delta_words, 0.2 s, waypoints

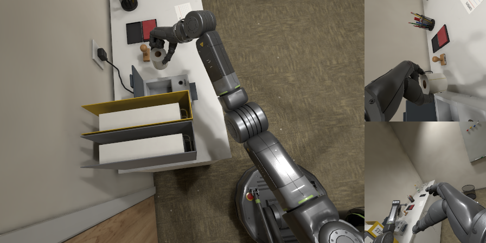R 570 360 237, -95 32 9, 1 -23 97, 96, tips 15 -12 123, 21 106 124, 4 106 125, -13 107 122, -28 104 102. L -126 644 419, -46 81 -36, 63 0 -78, 36, tips 15 -12 124, 15 -82 125, 6 -46 62, -10 -42 56, -22 -42 50. Camera 801, -6 97 25, 100 6 0

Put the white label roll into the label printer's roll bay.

R right 0 tipaway 0 L left 6 up 6 near 59 ccw 12 close 16t501488499i502512499m500500500r500500501l500500500
